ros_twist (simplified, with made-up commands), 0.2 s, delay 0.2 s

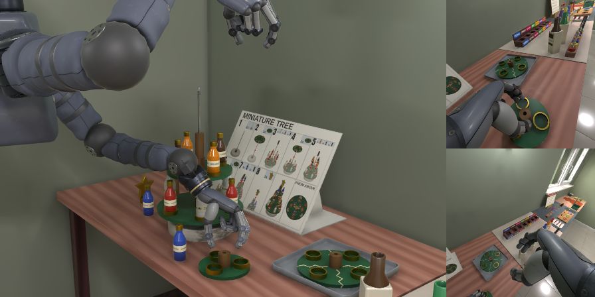R 476 -337 1334, 31 29 -90, 69 -72 0, 43, tips 14 18 124, 24 75 125, 6 76 125, -10 40 66, -22 39 60. L 484 -172 845, -15 -39 -91, -93 37 0, 46, tips 15 -16 124, 23 -77 126, 6 -78 125, -10 -41 66, -22 -39 60. Base. Camera 34 -1324 1409, 35 90 -26, 93 -36 0

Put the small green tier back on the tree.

right_twist: {linear: {x: 0.000, y: 0.000, z: 0.000}, angular: {x: 0.00, y: 0.00, z: 0.00}}
right_gripper: {position: 0.043}
right_thumb: {thumb_x: 0.000, thumb_y: 0.000, thumb_z: 0.000}
right_index: {index_x: 0.000, index_y: 0.000, index_z: 0.000}
right_middle: {middle_x: 0.000, middle_y: 0.000, middle_z: 0.000}
right_ring: {ring_x: 0.000, ring_y: 0.000, ring_z: 0.000}
right_little: {little_x: 0.000, little_y: 0.000, little_z: 0.000}
left_twist: {linear: {x: -0.004, y: 0.000, z: -0.053}, angular: {x: 0.00, y: 0.00, z: 0.00}}
left_gripper: {position: 0.033}
left_thumb: {thumb_x: 0.000, thumb_y: -0.010, thumb_z: 0.000}
left_index: {index_x: 0.000, index_y: 0.018, index_z: 0.000}
left_middle: {middle_x: 0.000, middle_y: 0.013, middle_z: 0.000}
left_ring: {ring_x: 0.000, ring_y: 0.000, ring_z: 0.000}
left_little: {little_x: 0.000, little_y: 0.000, little_z: 0.000}
cmd_vel: {linear: {x: 0.000, y: 0.000}, angular: {z: 0.00}}
